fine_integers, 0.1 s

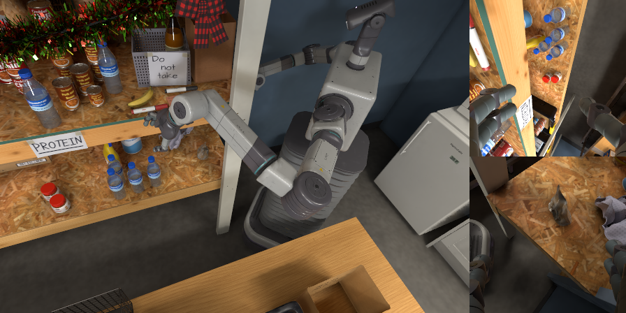R 481 -82 896, 24 51 -83, 96 -3 26, 126, tips 0 -75 146, 12 74 147, -12 74 147. L 542 547 1268, 61 -2 -79, -61 61 -50, 72, tips 0 45 145, 12 -44 147, -12 -44 147. Camera 104 1048 1937, 19 -62 -76, -91 -39 10
48074,-8183,89598,-19581,-20486,-8318,12610,0,-7528,14565,1152,7362,14676,-1151,7405,14689,54222,54748,126805,-11018,22727,-4043,7188,0,4502,14546,1152,-4397,14693,-1152,-4396,14668

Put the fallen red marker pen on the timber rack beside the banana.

47987,-8184,89680,-19579,-20493,-8336,12610,0,-7552,14553,1151,7371,14669,-1151,7357,14736,54161,54789,126914,-11019,22725,-4049,7193,0,4524,14545,1152,-4436,14694,-1152,-4434,14669
